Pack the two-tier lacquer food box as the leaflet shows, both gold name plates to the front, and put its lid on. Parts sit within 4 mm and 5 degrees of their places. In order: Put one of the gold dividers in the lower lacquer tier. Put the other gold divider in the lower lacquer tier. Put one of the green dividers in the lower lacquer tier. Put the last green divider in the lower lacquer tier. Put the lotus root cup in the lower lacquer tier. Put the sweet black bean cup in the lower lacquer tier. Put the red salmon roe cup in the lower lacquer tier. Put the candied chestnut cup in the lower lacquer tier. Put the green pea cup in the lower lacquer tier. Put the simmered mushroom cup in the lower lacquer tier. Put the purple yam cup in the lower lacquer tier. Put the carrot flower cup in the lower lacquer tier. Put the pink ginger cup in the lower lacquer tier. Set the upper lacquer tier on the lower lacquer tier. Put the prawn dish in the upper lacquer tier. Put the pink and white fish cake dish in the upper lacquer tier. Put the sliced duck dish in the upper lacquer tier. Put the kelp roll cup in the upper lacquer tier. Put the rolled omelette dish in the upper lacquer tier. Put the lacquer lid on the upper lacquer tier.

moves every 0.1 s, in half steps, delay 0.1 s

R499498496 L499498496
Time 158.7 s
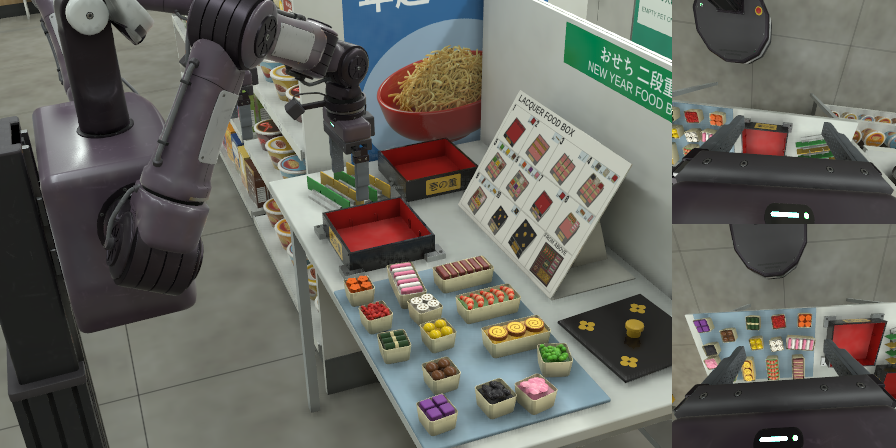C530 R500671575500600500466500594110e468576501 L445670643500600499466501594110e372589628

R499494496 L499494496
R499482498e501486504 L497482499e504482501
R499466498e504468505 L497466499e503466503
R497454497e501458504 L499454496e503456503
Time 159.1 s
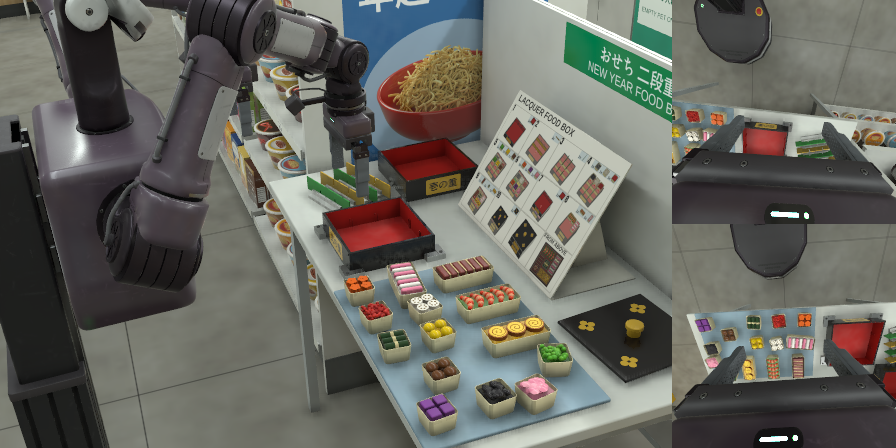C530 R500666575500600500466500594110e468572501 L445666643500600499465501594110e371585628

R497448497e499458503 L499446496e504454499
R499450496e499460503 L499448496e504454499
R499456496e501462504 L499456496e504458501
R499460496e501462504 L499460498e505460503
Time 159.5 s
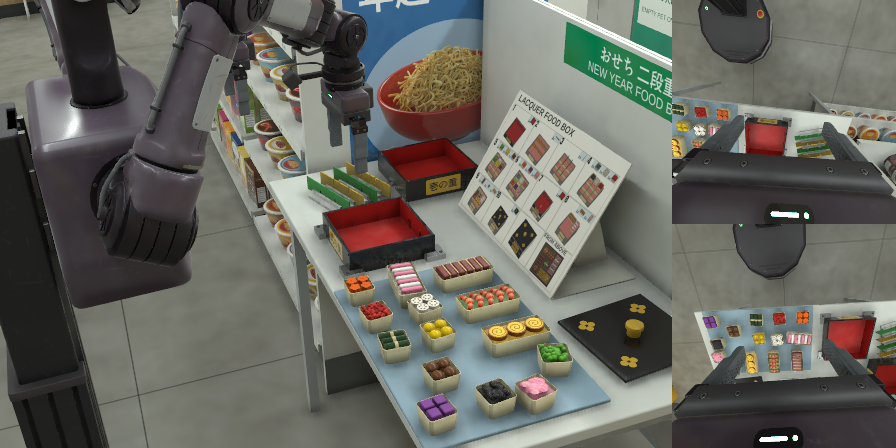C530 R500656575500600500466500594110e468563501 L445655642500600499465501594110e371575627

R497460499e501462504 L499460498e505460503
R497460499e502462506 L497460497e503460503
R499466496e504464507 L497466497e504462505
R499478496e506472506 L499478496e504470507
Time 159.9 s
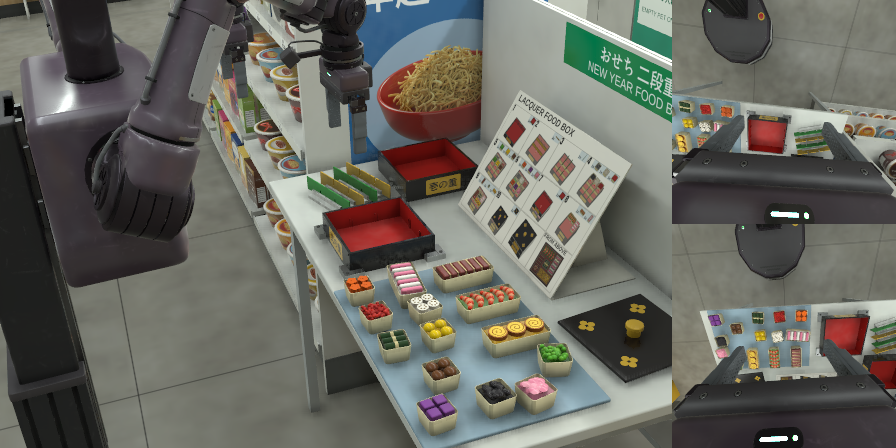C530 R500647575500600500466500594110e468554501 L445647643500600499466501594110e371566628

hold
hold
hold
hold
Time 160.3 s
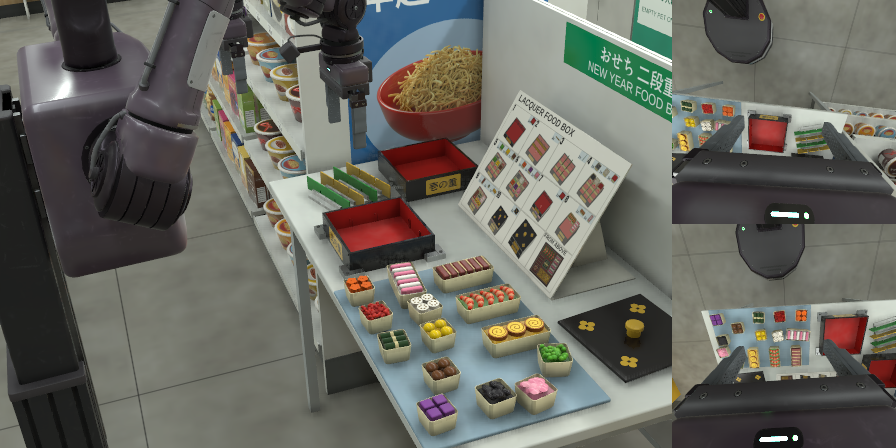C530 R500647575500600500466500594110e468552501 L446646643500600499466501594110e372565628

L497496497
R491498492 L497496497
R479498486
R462498478
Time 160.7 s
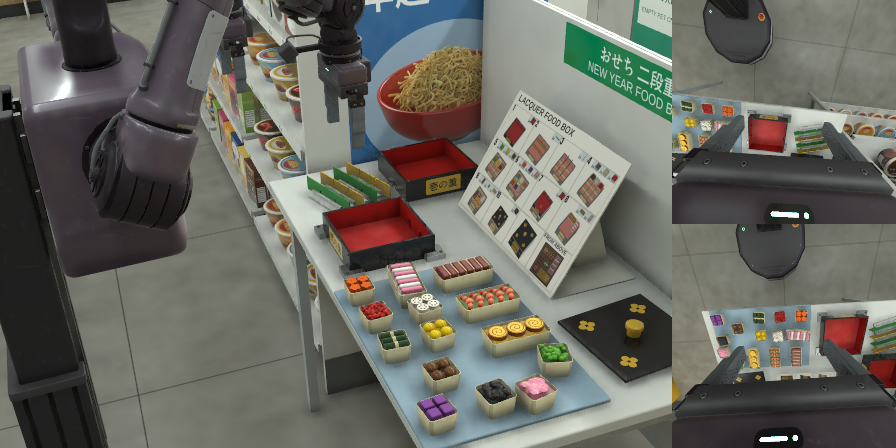C530 R498646574500600500466500594110e468551500 L445646643500600499466501594110e371565628

R444498467
R434498462
R432498463
R439498466
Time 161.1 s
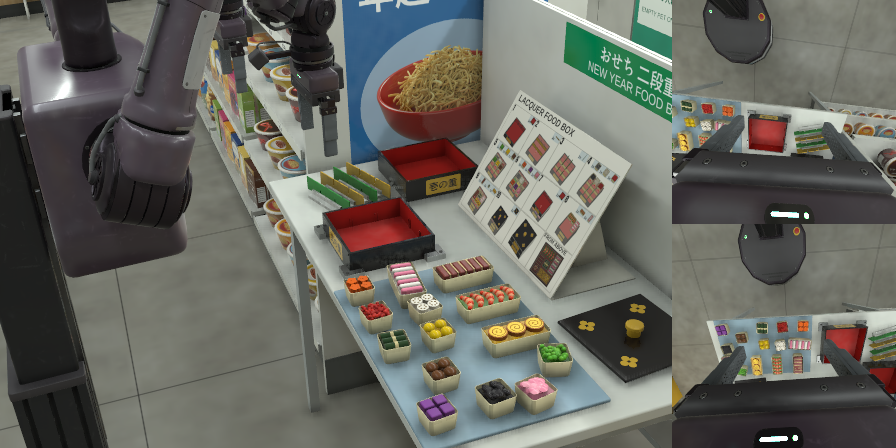C530 R485646566500600500466500594110e465548491 L445646642500600499466501594110e371565628

R454498474
R472500484
R487500492
hold
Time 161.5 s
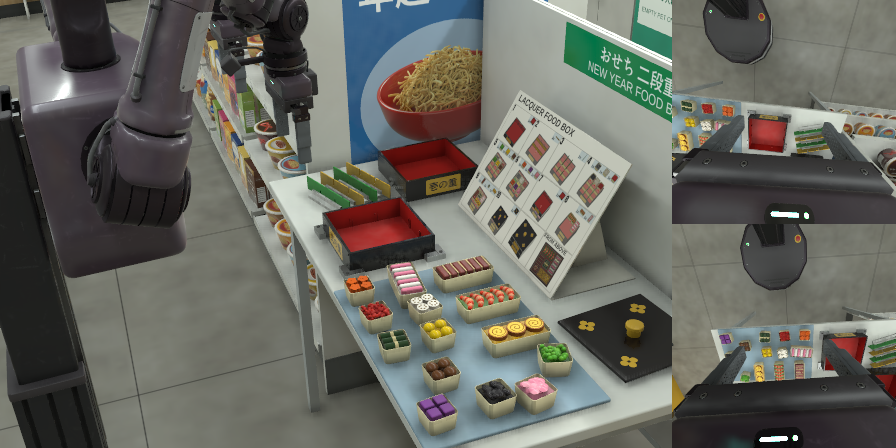C530 R478646563500600500466500594110e464547488 L445646643500600499466501594110e372565628

hold
hold
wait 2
R498498494
hold
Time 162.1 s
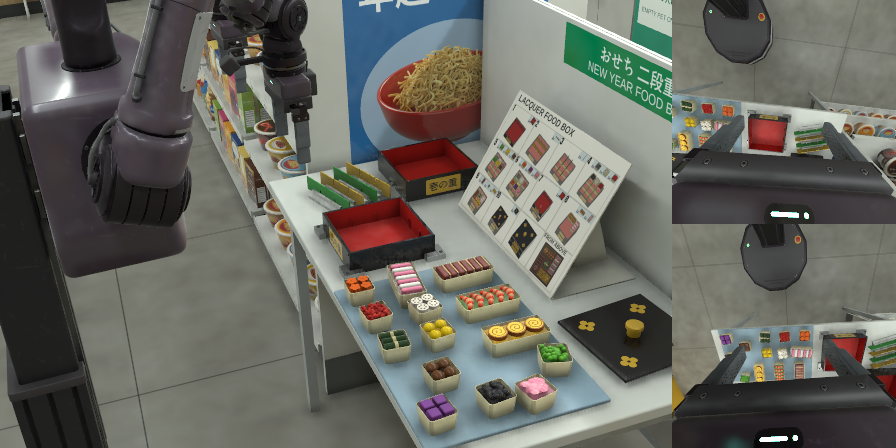C530 R478646563500600500466500594110e464546487 L445646643500600499466501594110e372565628

R496498495
R497498497
hold
hold
hold
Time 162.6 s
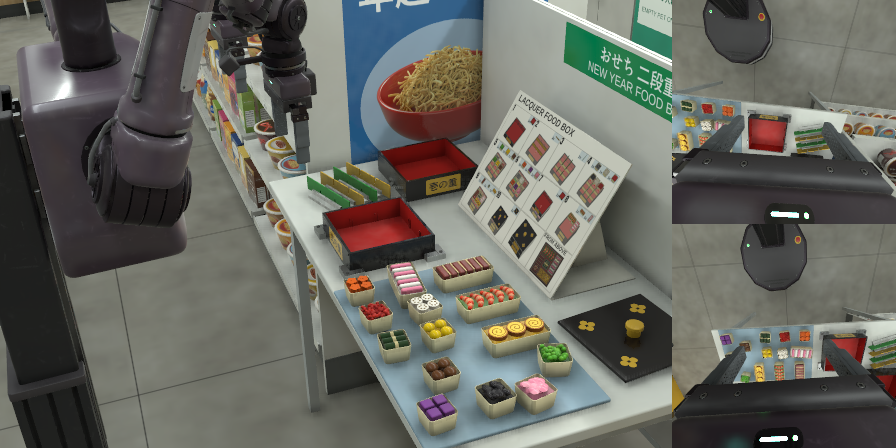C530 R478646563500600500466500594110e464546487 L445646643500600499466501594110e372565628

L497502499499500498500
L498506501497500497500
L499510503494498494500
L497516503491498492500e486530521
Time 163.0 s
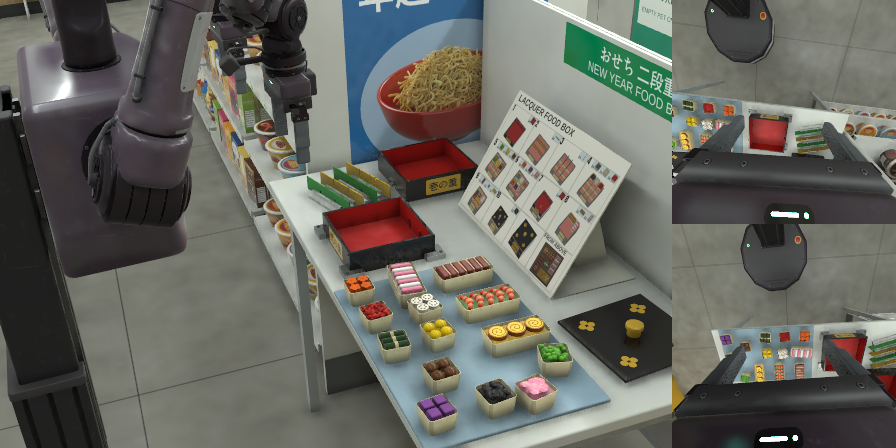C530 R478646563500600500466500594110e464546487 L445648643503600497465504594110e370567629

L499522503489498491500e484540528
L501528502486500490500e484546528
L504534499484502488500e484552530
L508540493484502488500e487560533
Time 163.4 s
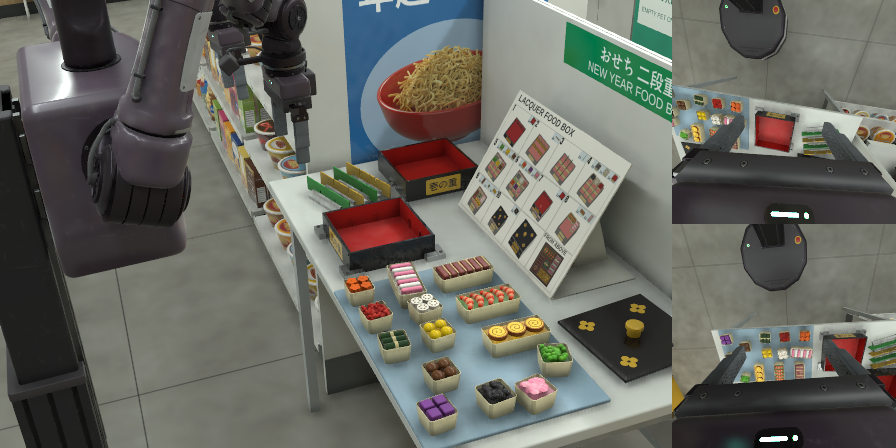C530 R478646563500600500466500594110e464546487 L446654644511598486466517592110e365577635

L513548488482504489500e493568538
L519554480479506488500e499574538
L527558471479510488500e506578538
L533562458481514487500e516582537
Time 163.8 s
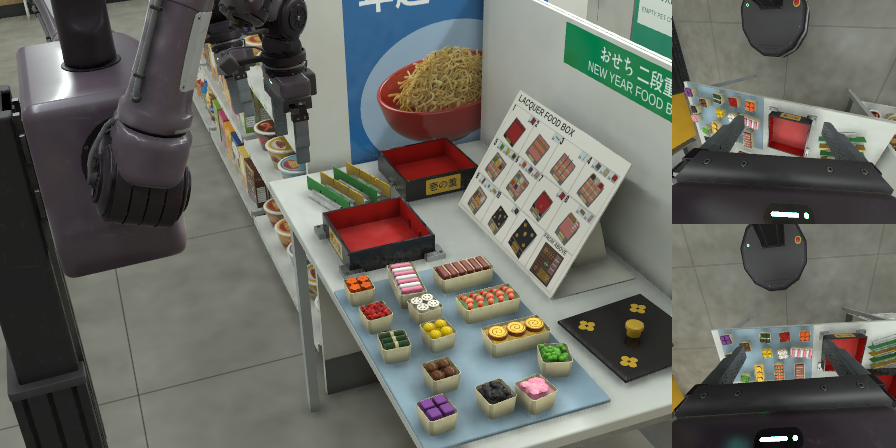C530 R478646563500600500466500594110e464546487 L450666641519594470473534590110e365593643

L540564448482518489500e531586539
L545562436482522491500e543584537
L548562426484528490500e556578533
L550558418487532492500
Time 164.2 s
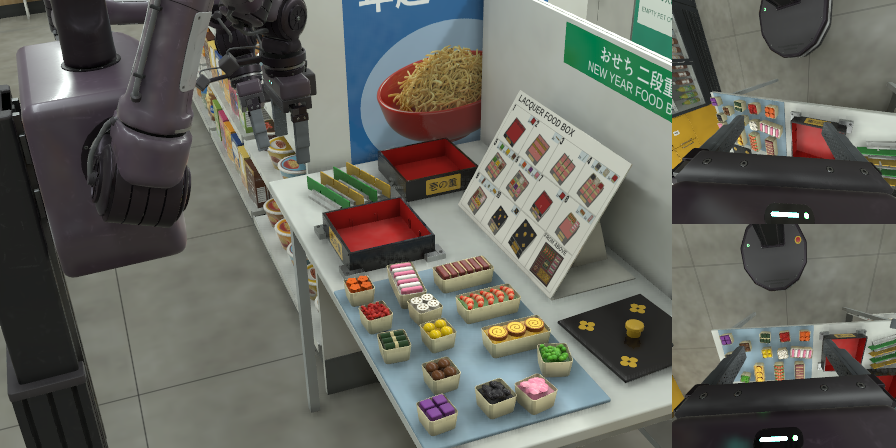C530 R478646563500600500466500594110e464546487 L461681627519587454492548587110e374612651

L550554411491534492500e579564526
L544550407496538493500e590552520
L541544408500542494500e600538513
L532542415505544496500e604524505
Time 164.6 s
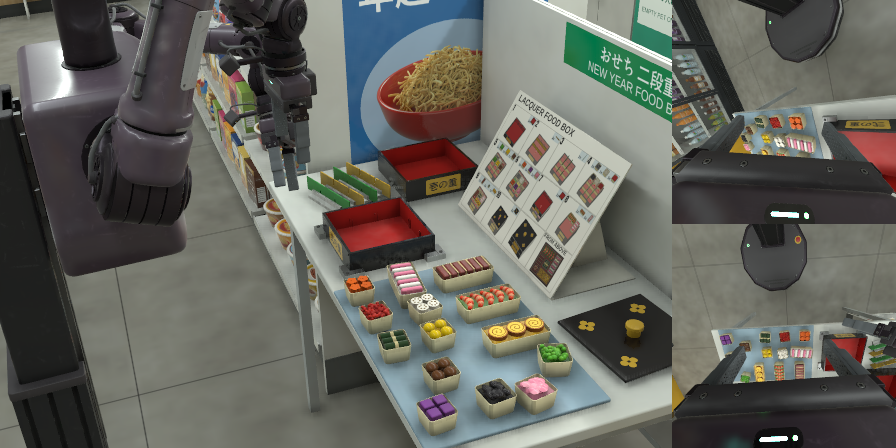C530 R478646563500600500466500594110e464546487 L472693608508584446520552583110e393623655

L524542421511546496500e608512498
L520538435515548495500e610496491
L514536450520546496500e604482484
L509534468524544497500e596476479
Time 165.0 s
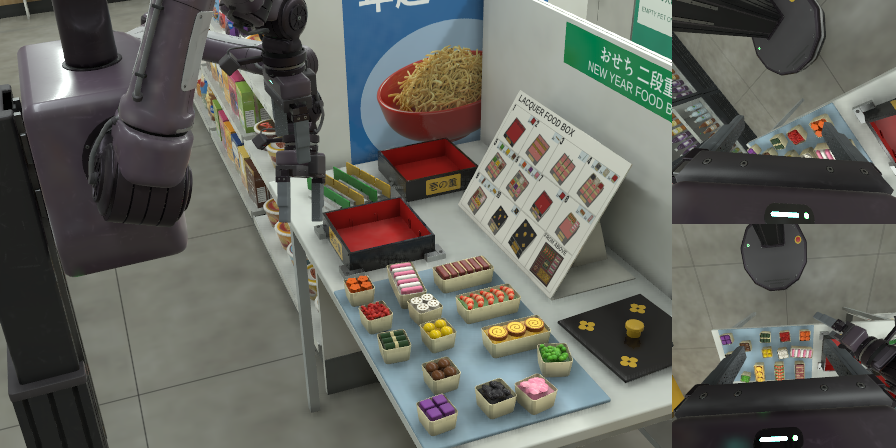C530 R478646563500600500466500594110e464546487 L477702593492589456551542575110e417623654

L508530485529544497500e594464471
L509526501530542497500e586458467
L510520518532538496500e573456465
L511514530534536496500e569452458
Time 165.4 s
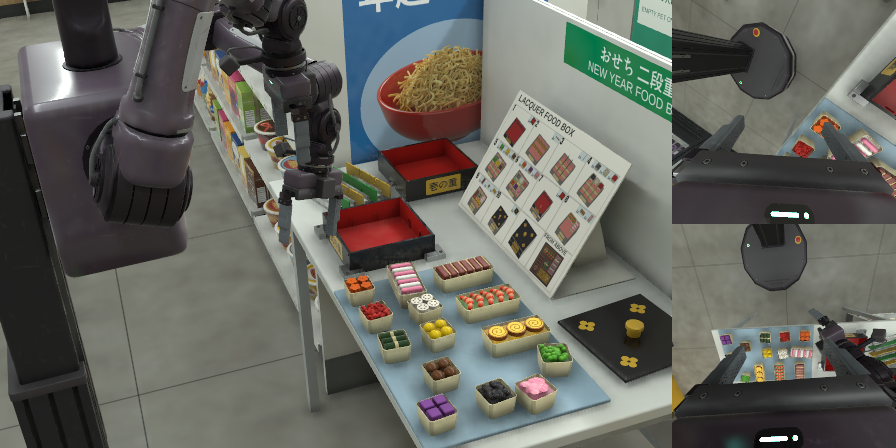C530 R478646563500600500466500594110e464547487 L479708594483597482574525562110e435614647

L514506540533532498500e560450458
L516500545533528498500e550452459
L517496549530524497500e539456463
L517490549529520497500e534460462
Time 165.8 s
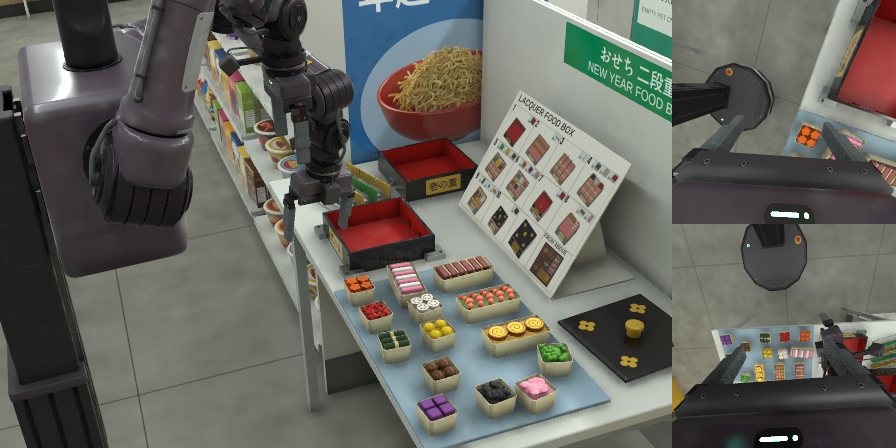C530 R478646563500600500466500594110e464546487 L483709604484598510587509548110e446603639

L516488543525518499500e526466469
L513486536520514498500e521472473
L511486528516510499500e518478476
L508490520512508498500e513486481
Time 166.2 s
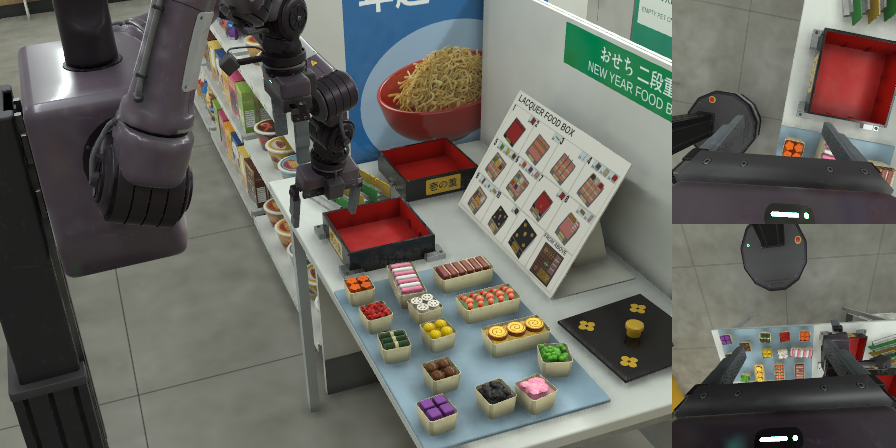C530 R478646563500600500466500594110e464546487 L486706613487595527592502539110e451596633

L505494511
hold
hold
hold
hold
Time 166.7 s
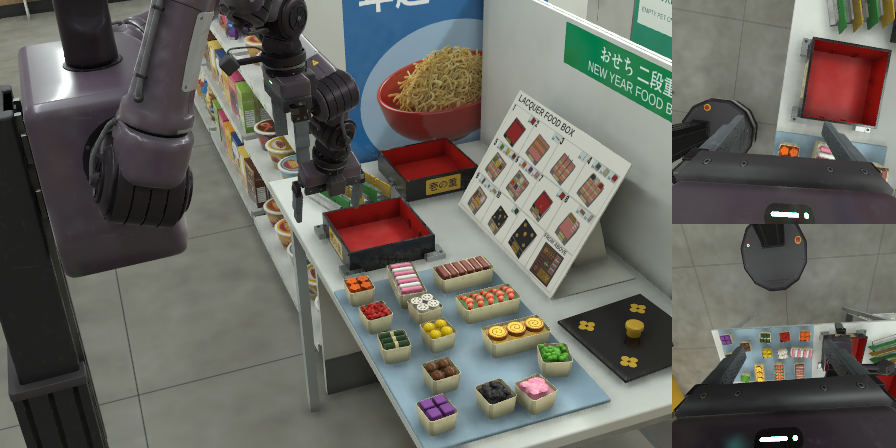C530 R478646563500600500466500594110e464546487 L487706615488595530593500537110e451595632

hold
L496496495
hold
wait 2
B502502501
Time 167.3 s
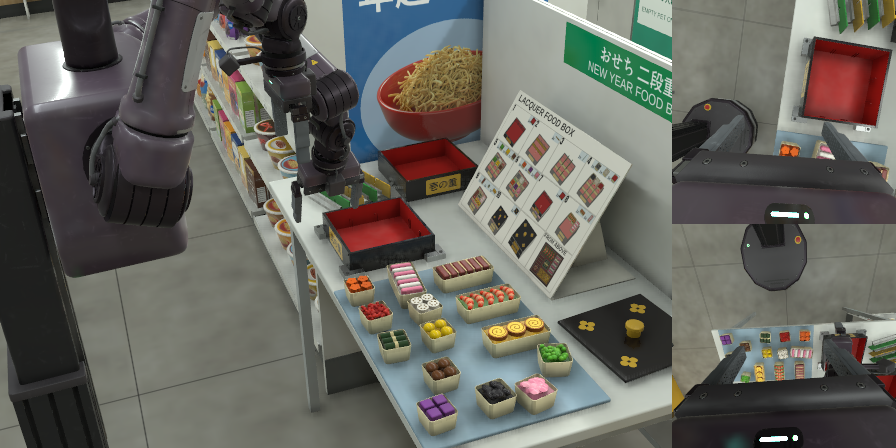C530 R478646563500600500466500594110e464546487 L487706614488595529593500537110e451595632

B506509503
L499500498 B512518506
L499502504500500500500 B519528510
B525536513
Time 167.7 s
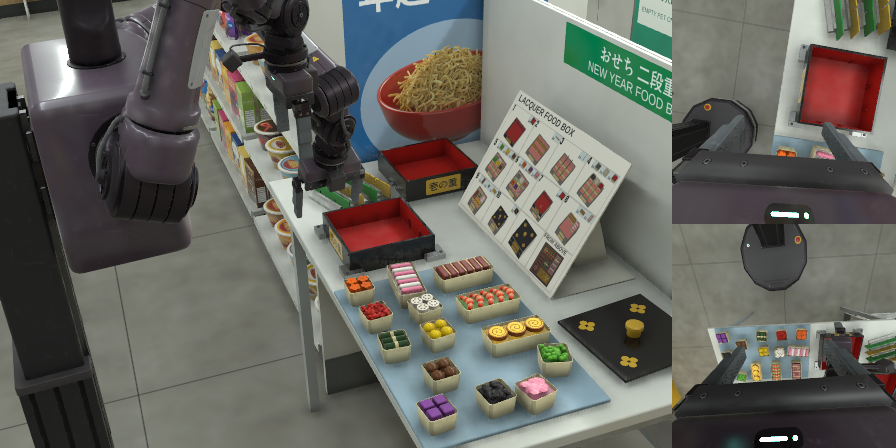C530 R479646571500600500464500593110e467546497 L487705623488595530592500539110e451595641

B530543515
B533548517
B534551518
B535552518
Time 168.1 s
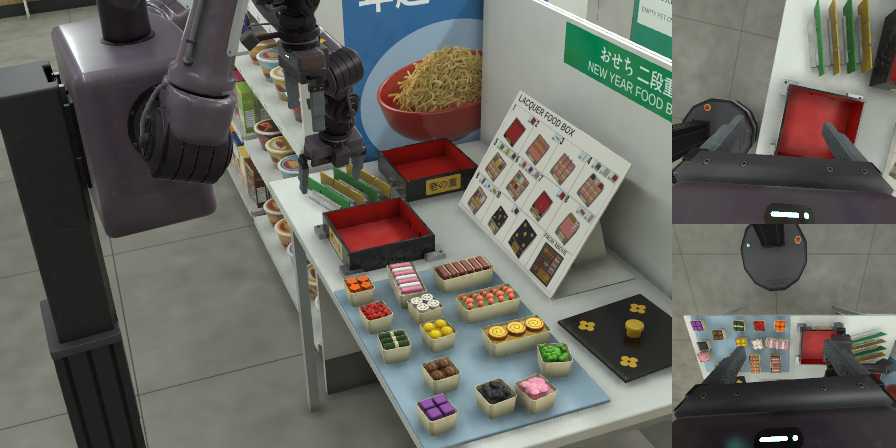C530 R483646601500600500459500591110e474546525 L488706653486595529590500544110e451595668

B535552518
B533550518
B530546517
B527540515
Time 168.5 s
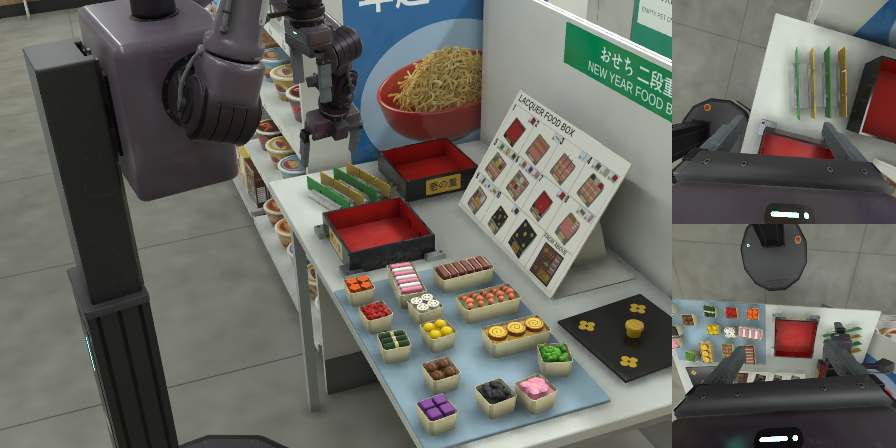C530 R484646632500600499454500589110e480546555 L487706685484595528587500549110e449595697

B523533512
B517525509
B511516505
hold
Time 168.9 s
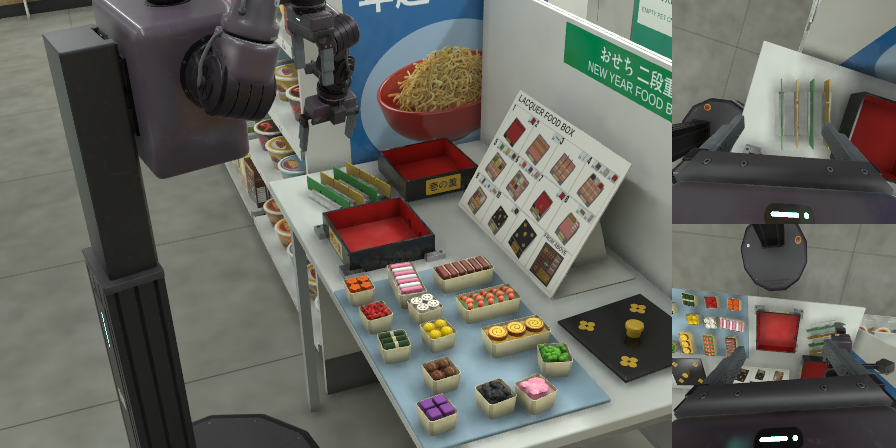C530 R484646648500600499452501587110e482546570 L485706701484595527586500551110e447595712

hold
hold
hold
hold
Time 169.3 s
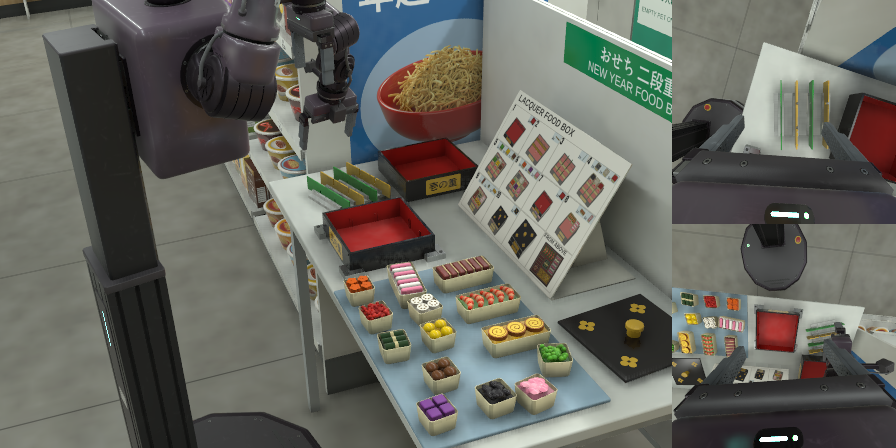C530 R484646646500600500452500588110e482546570 L485705699484595528586500551110e447595712

hold
hold
hold
hold
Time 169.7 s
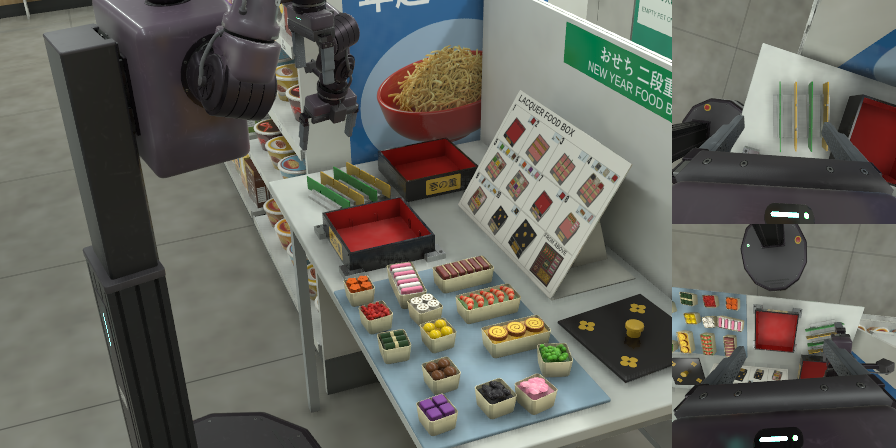C530 R484646648500600500452500587110e482546571 L485706701484595527586500551110e447595712

hold
R503504491500508500500e520508502 L501502497500498500489
R510512486499518503497e535514499 L504506499500498500469
R517516480499528503500e537514497 L506508500500496500500
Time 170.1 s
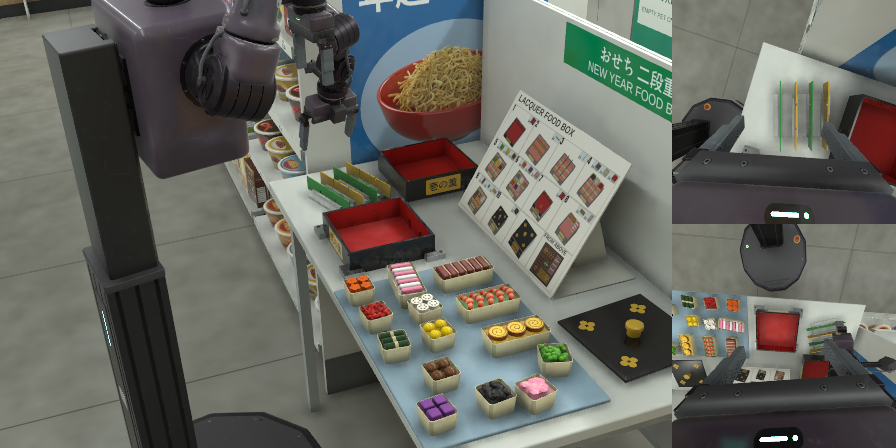C530 R485647646499600499458500591110e486548571 L486706700483595527585500552110e448596712

R520518475499534503500e533512492 L508510500499496498460
R519520473499536503500e531512491 L510510497497496499461
R518522471499536504496e530512489 L510510497497494499460
R519522473501536504500e538516486 L508510498499494498468
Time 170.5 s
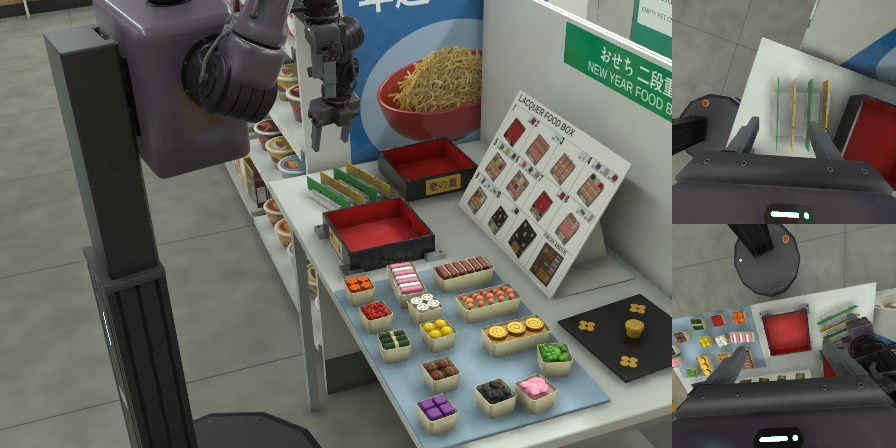C530 R490652641496600499484500599103e493550568 L488709701483595525583500555054e449598712

R519522473501536502500e550526485 L510512499500494500470
R521522473499536503500 L515518500500496500500
R521522475499536504496 L521524500
R520520475501536504500 L523528501499498498500
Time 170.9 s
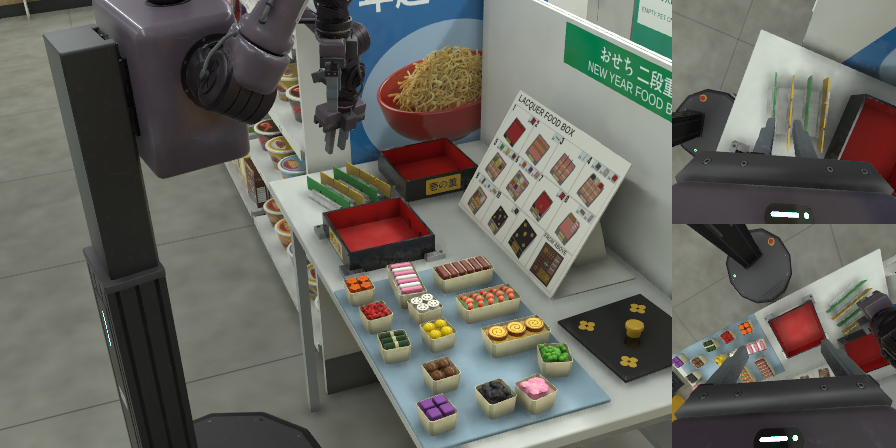C530 R495657636493600500512501599099e502555563 L492713701482595525582500558024e452601710

R518520476501536504500 L521526500
R519522473501536504500 L511514501500500500500
R519522473501536502496
R520520475503538501500 L499498498
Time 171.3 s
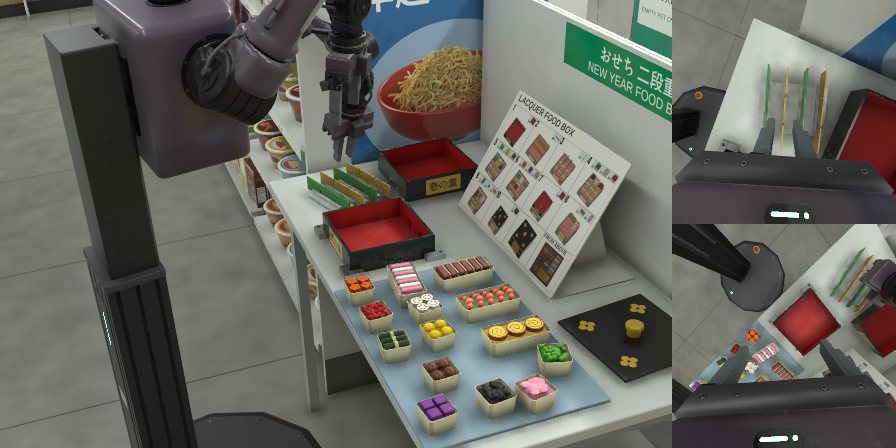C530 R500662631491600503539500592095e508559558 L495717701482595524581500558024e455604709

R520520477503538503500
R520522477501536504500
R520522475501536502496
R520522477503536501500
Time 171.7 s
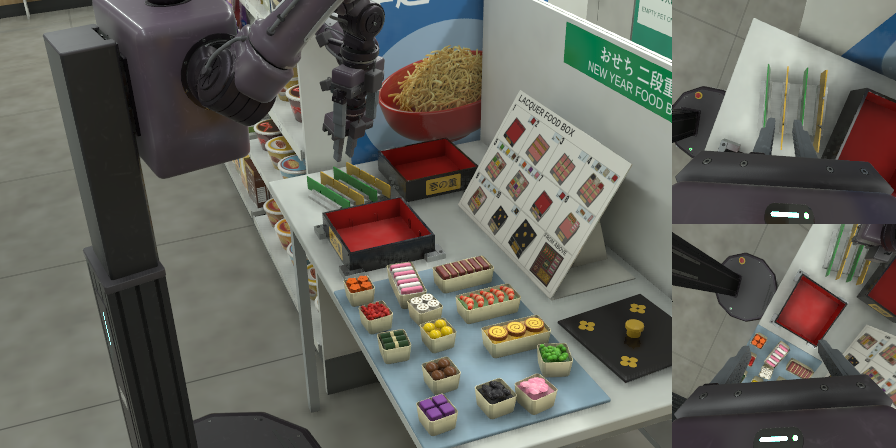C530 R505668626490599507564501577091e513564551 L495717701483595524581500558024e455604708

R520520477505536503500e527536466
R520520475503536503500e529538464
R521522475503536501496e523538468
R522522476503536501500e523542468
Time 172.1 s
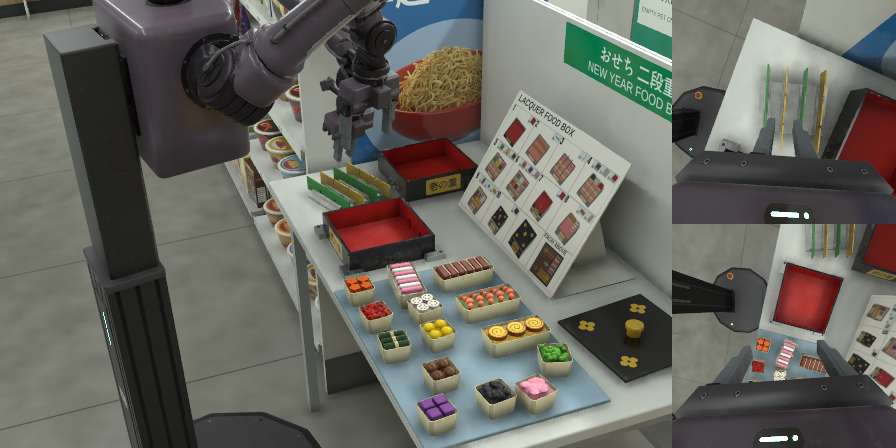C530 R510673621491599513583500556087e518571543 L495717701483595524581500558024e455604709

R520520477503536501500e524548463
R520520477504536501500e517542466
R520522477504536501496e511538467
R522522476502536499500e513542467
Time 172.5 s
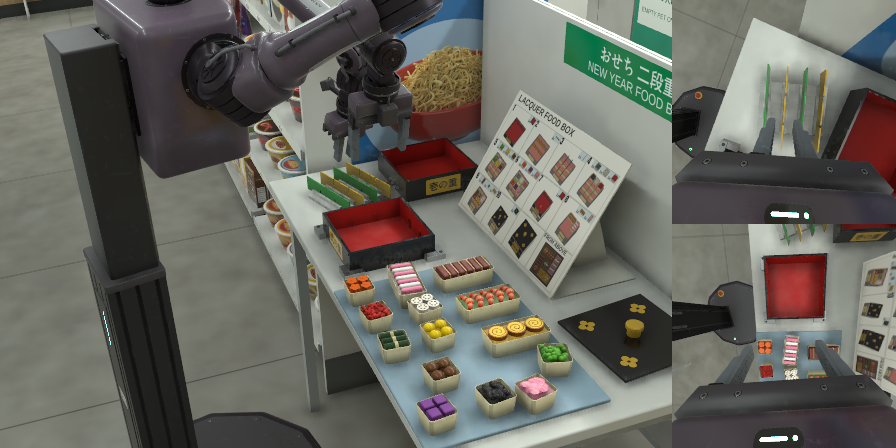C530 R515678616494598518595500530083e522581534 L495717701483595524581500558024e455604709

R520520477502536499500e511546469
R520520477504538501500e504540467
R523522478504538501496e501530470
R523522478504536499500e501530475
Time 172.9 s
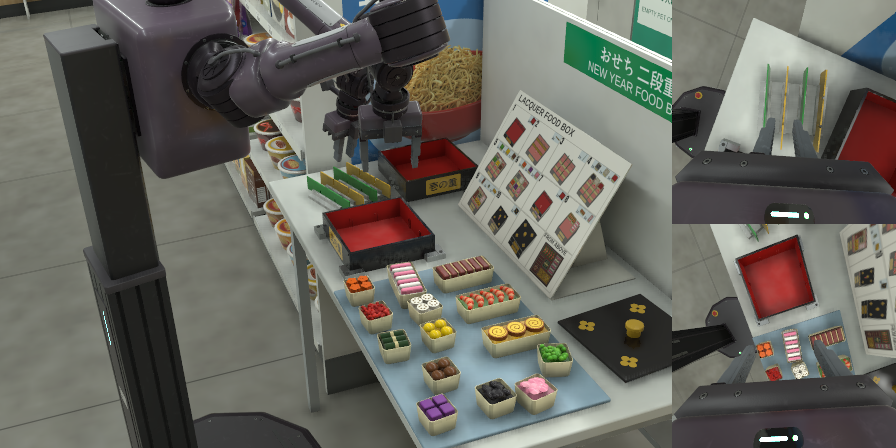C530 R521683611499598521600501502079e523590526 L495717701483595524581500558024e455604709

R520520477504536499500e500540473
R519516480502532499500e501536475
R516514483502526499500e498518486
R511510488501518497500e498506494
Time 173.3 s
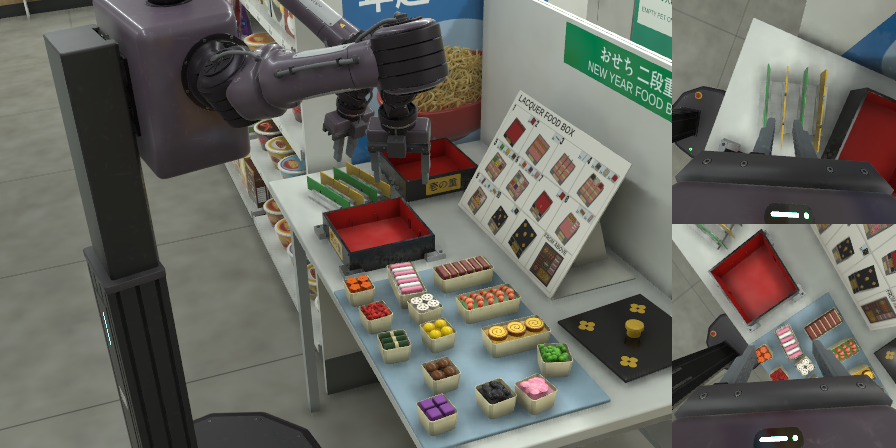C530 R525687606505597523597501477079e522596520 L495717701483595524581500558024e455604709

R506506492501512497500e499506498
hold
R497500499500502500500
hold
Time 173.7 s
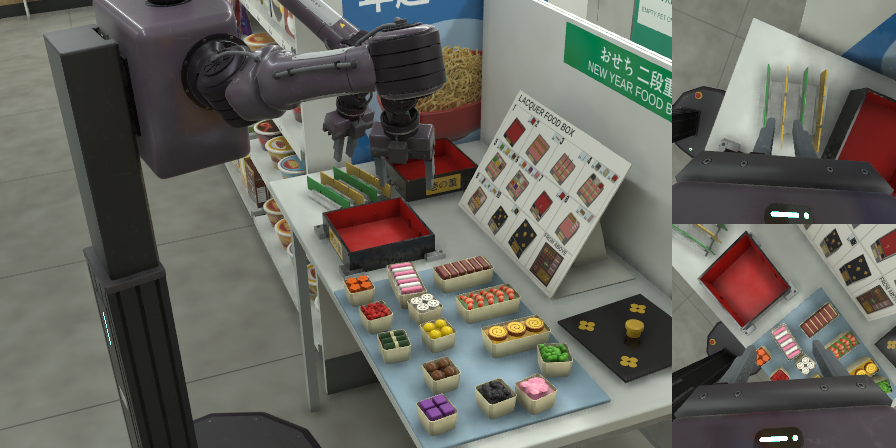C530 R526688605507597523596500471079e522597519 L495717701483595524581500558024e455604709

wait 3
R497498503 L496498501
L495498504
R497498503
hold
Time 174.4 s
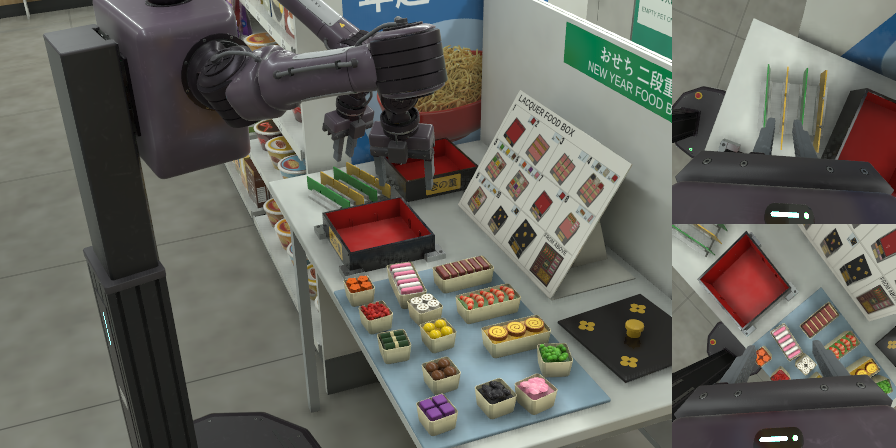C530 R526688605507597523596500471079e522597519 L494717702483595524581500558024e454604709

hold
hold
L495518506
L493540511e503534503
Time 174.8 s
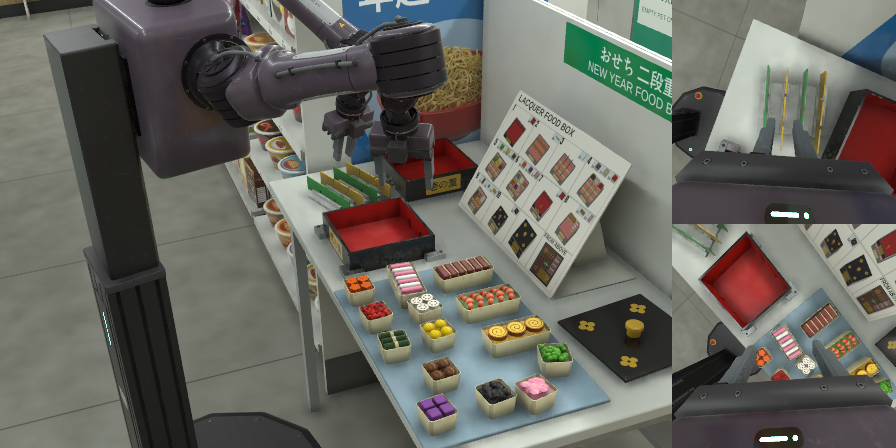C530 R526688606507597523596500471079e522597520 L494719702483595524581500558024e454605709

L488560516e499556509
L487572519e497566509
Re503504503 L484570517e492568509
L486558515e486560509
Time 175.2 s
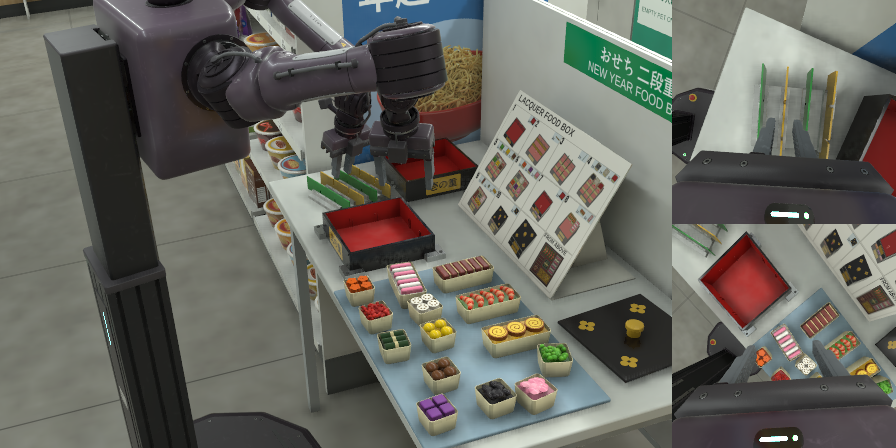C530 R526688606507597523596500471079e522597519 L492734706482595524581500558024e453618711

L489544512e492548502
L492532509e496534499
L495516504e497518499
hold
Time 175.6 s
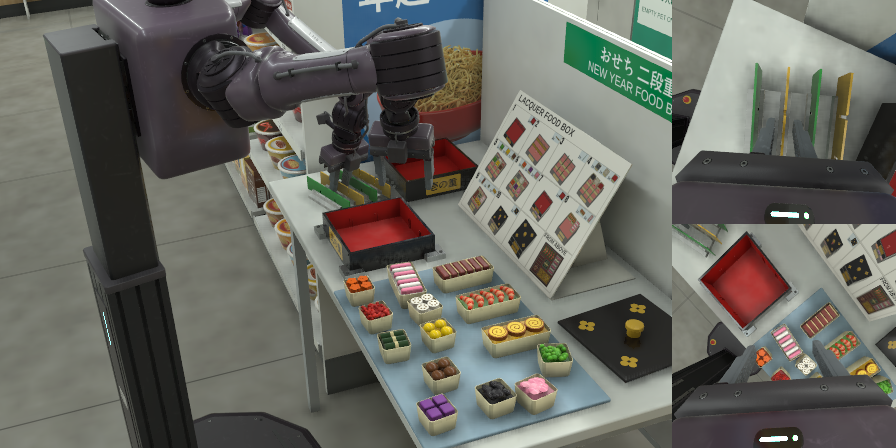C530 R526688606507597523596500471079e522597519 L491741708482595524581500558024e451626712

hold
L500498500499500498476
hold
L497498499500500500500
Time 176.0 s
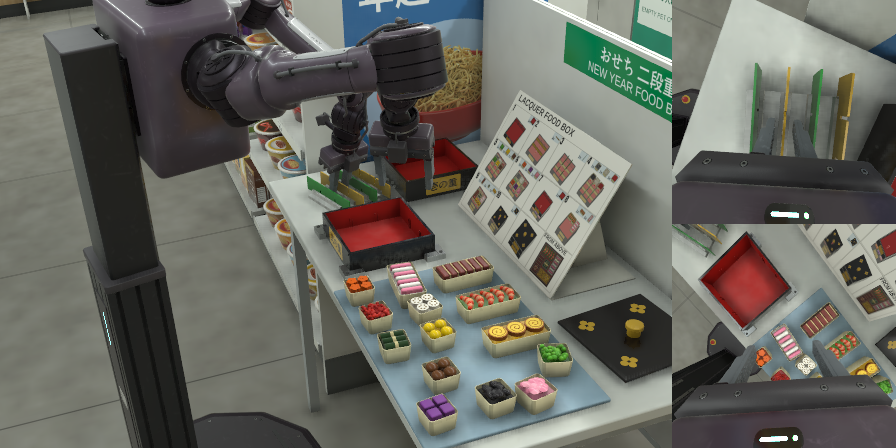C530 R526688606507597523596500471079e522597519 L491741708483596524581500558018e451626712

L497498499
hold
hold
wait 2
R503504495502508499497 L497478499
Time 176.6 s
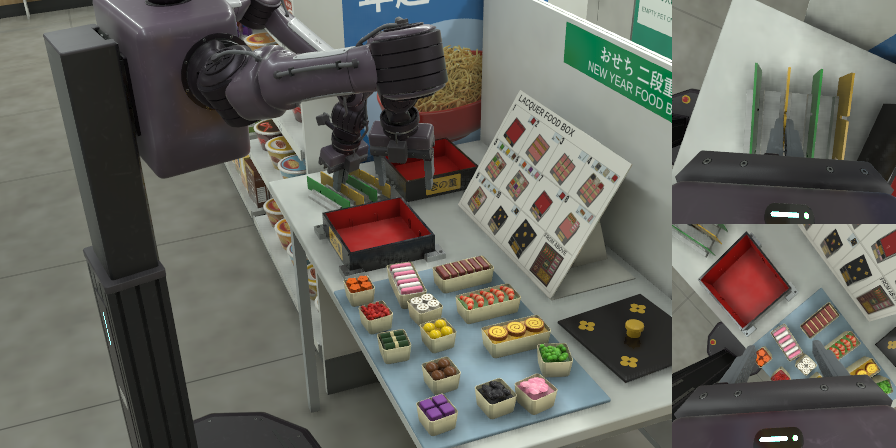C530 R526688606507597523596500471079e522597519 L491741708483596524581500558002e451626712

R509510489502516499495 L499452498
R513514481502524499500 L501428496
R518516478503530497500 L503418484
R520518477503534497500e496528487 L519434454500506500500
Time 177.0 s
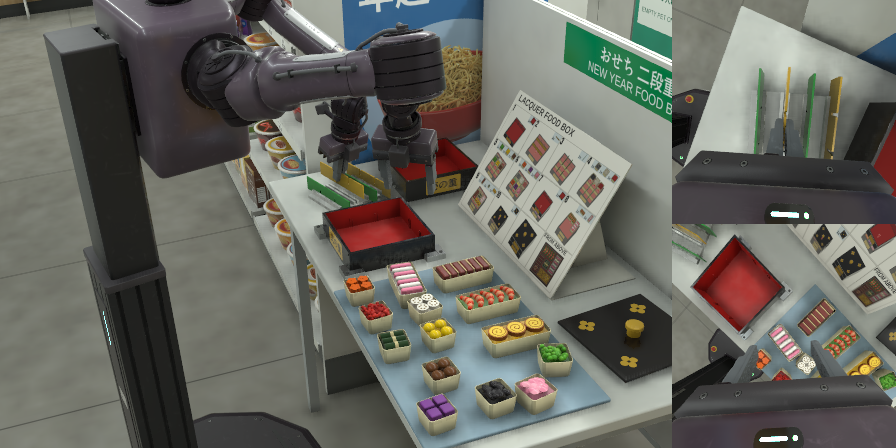C530 R529691603511597523591500458074e521600516 L491729707483596524581500558002e448618715

R520520477504534499497e496534487 L536462426500512500500e548486464
R523522474502534499500e497524490 L546484410500514500500e564494444
R523520474501536497500 L548494404500516500500e567492433
R522520476503534495500 L546500404502516499500e567492425
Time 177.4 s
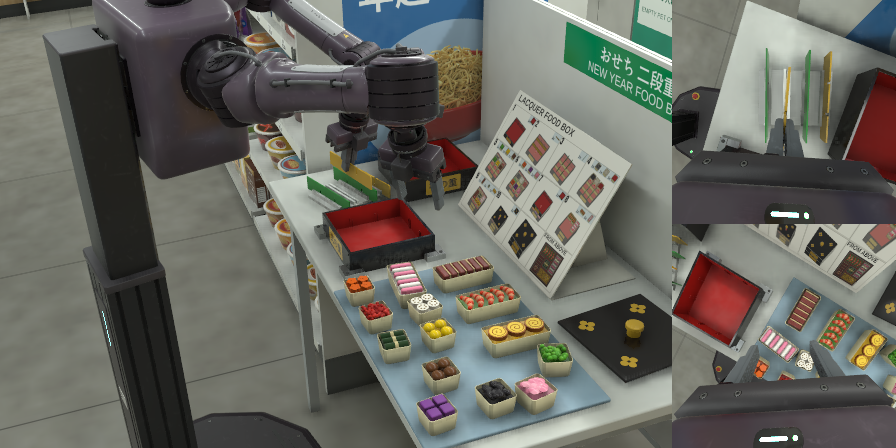C530 R534695598518596521576500435071e520605513 L500722690485596525586500551002e460615704

R520518477503534495496 L546500406501516497500e563488413
R518518476501534497500 L546498406499516498500e554494416
R518518478501534497500 L546498406499516498500e544510419
R520518477501534497500 L542504412499516498500e536518422
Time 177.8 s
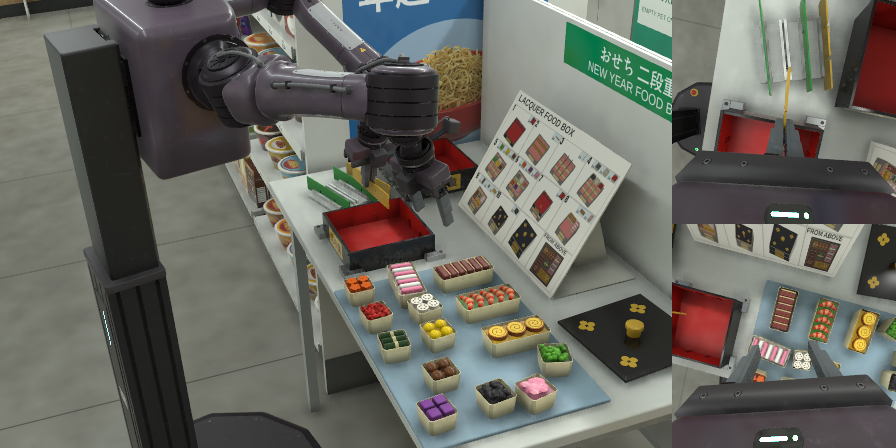C530 R540700592525595517556500417067e519608511 L511722669489595528592499539002e472614686

R520518477501530497496e504502505 L536510422499514498500e531520423
R520520477501516497500e495520489 L524520451
R518520478e487530479 L509530476
R508512487499500498500 L502520493
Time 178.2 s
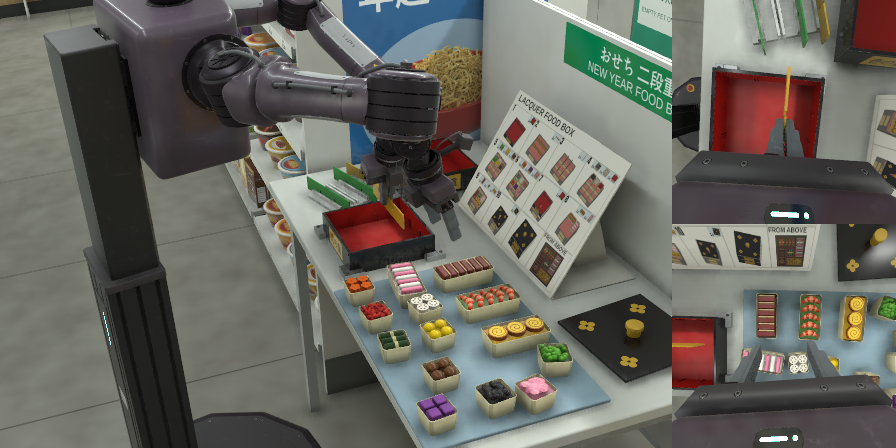C530 R545705587529595513541500409063e518612508 L518726655492595529595498532002e477619674

R501502497499500498500
hold
hold
L495500506504502501500
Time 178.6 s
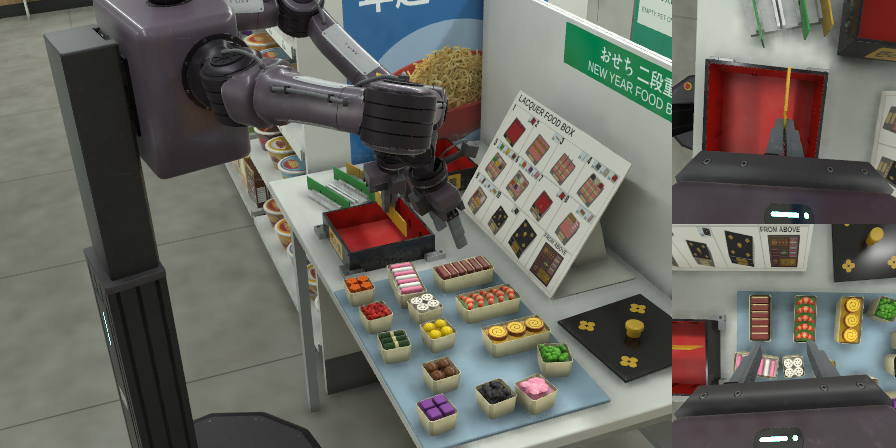C530 R546706586530595513541500409063e517612508 L519728654492596528595498532002e477620674

L492502509509502503500
L494506506
L497510503
L497508499
